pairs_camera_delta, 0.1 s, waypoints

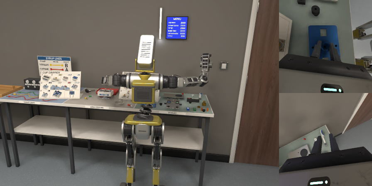R 675 -230 2194, 29 51 81, 90 13 -41, 24. L 85 100 2124, 58 81 1, -37 27 -89, 27. Base. Camera 1591, 1 -96 -29

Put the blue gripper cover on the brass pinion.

R: position x=+0 y=+0 z=+0 rotation rx=+0.0 ry=-0.1 rz=-0.1 | L: position x=-19 y=-70 z=-11 rotation rx=+0.2 ry=-10.3 rz=-3.0 grip=-27
